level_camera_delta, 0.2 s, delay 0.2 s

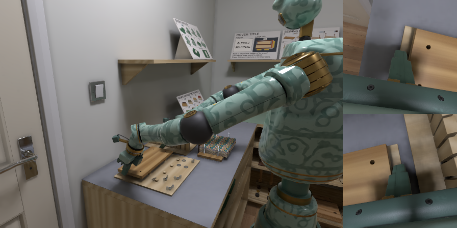R -53 470 1068, -53 80 29, 47 -1 88, 0. L -198 458 785, -38 90 21, 46 -1 89, 0. Base. Camera 507, 0 25 97, 100 0 0

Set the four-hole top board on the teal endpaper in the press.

R496504498500500500500 L496518512500500500500 B500500500
